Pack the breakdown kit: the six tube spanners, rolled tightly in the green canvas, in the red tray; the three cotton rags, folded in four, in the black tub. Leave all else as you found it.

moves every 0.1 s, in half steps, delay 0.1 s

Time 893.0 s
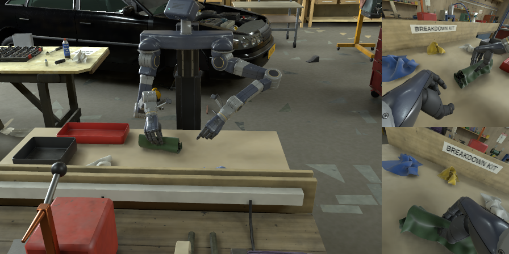C525 R461725667530595497485501401007t515526625i520552626m503545625r488549620l473550609e427719757 L511720676440577523537501593025t515481624i515425625m506456574r490460566l479461559e610666738

R498502493510504498500
R498502496508504500500
R498502496506502500500
R499502499504502498500
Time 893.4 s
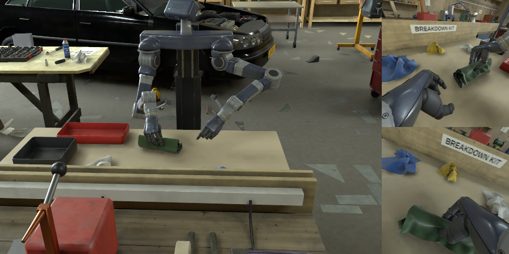C525 R461725666530595502483508402007t515526625i520552626m503546625r488549620l473550609e426717753 L511720676440577523537501593025t515481624i515425625m506456574r490460566l479461559e610666738

R497500500503502500500
R499500501
hold
hold
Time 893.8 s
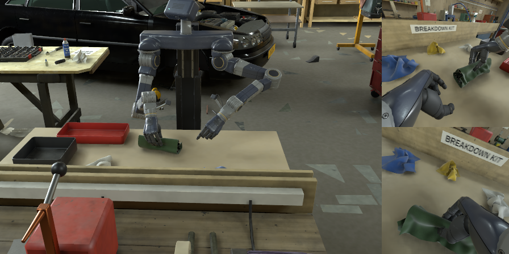C525 R460725666530595503482509402007t515526625i520552626m503546625r488549620l473550609e426717752 L511720676440577523537501593025t515481624i515425625m506456574r490460566l479461559e610666738

hold
hold
hold
hold
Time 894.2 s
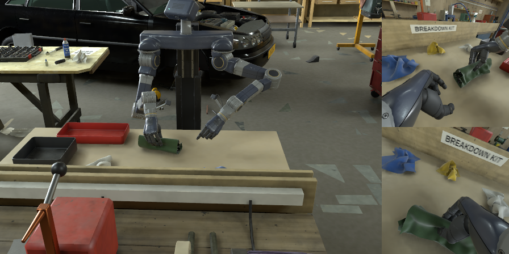C525 R460725666530595503482509402007t515526625i520552626m503546625r488549620l473550609e426717752 L511720676440577523537501593025t515481624i515425625m506456574r490460566l479461559e610666738

hold
hold
hold
hold
